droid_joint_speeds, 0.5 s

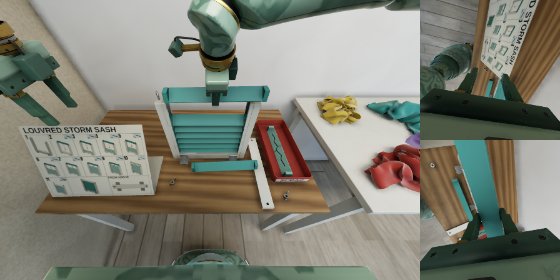R joints 134 12 -110 97 -106 86 -34, 524 -16 1095, 41 -1 -91, 91 0 41, 42. L joints 139 66 -107 112 -114 128 -90, 414 335 1122, 0 0 -100, 100 0 0, 53. Torso joints 290. Base. Head 0 50. Camera 162 0 1321, 64 0 -77, 0 -100 0

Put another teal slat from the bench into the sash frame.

[-0.16, -0.16, -0.04, -0.34, -0.01, -0.08, -0.11, 0.70, 0.00, 0.00, 0.00, 0.00, 0.00, 0.00, 0.00, 0.52, 0.000, 0.000, 0.000, 0.000, 0.00, 0.00]
